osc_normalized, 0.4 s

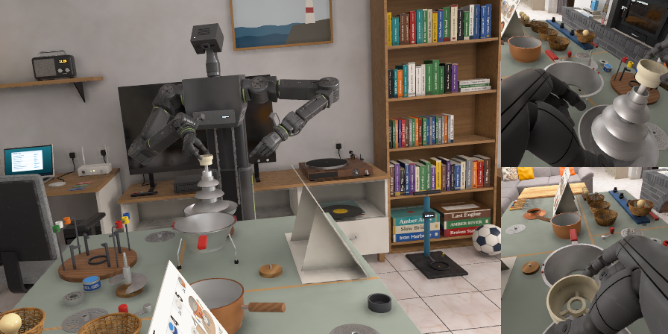R 504 39 1053, 18 67 -72, 97 -25 1, 35, tips 13 6 105, 13 69 105, 5 38 52, -9 36 47, -18 35 42. L 422 216 1040, -7 -78 -62, -100 9 0, 38, tips 13 -5 105, 12 -74 106, 5 -36 62, -8 -34 55, -18 -33 50. Base. Camera 2134 488 1348, -97 -16 -20, -15 99 -8

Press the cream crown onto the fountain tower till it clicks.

[-0.004, 0.003, -0.017, 0.000, 0.000, 0.000, 0.50, 0.000, 0.000, 0.000, 0.000, 0.000, 0.000, 0.000, 0.000, 0.000, 0.000, 0.000, 0.000, 0.000, 0.000, 0.000, 0.000, 0.000, 0.000, 0.000, 0.000, 0.000, 0.06, 0.000, 0.000, 0.000, 0.000, 0.000, 0.000, 0.000, 0.000, 0.000, 0.000, 0.000, 0.000, 0.000, 0.000, 0.000, 0.000, 0.000, 0.000]
